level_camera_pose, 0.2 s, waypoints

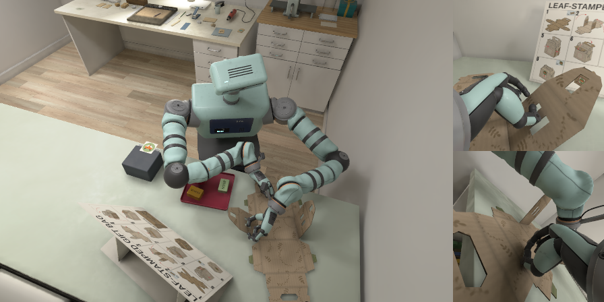R 178 867 505, 20 91 -37, 44 -42 -79, 0, tips 15 35 88, 17 44 91, 6 36 58. L 87 819 345, -76 65 -2, -2 1 100, 11, tips 14 -23 91, 15 -55 92, 5 -38 53. Base. Camera 872, 2 76 65, 100 -2 0
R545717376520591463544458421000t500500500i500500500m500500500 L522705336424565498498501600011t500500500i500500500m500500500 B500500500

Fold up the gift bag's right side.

R545718376520591463544458421000t500499501i500498499 L522705336424565498498501600010t499500500
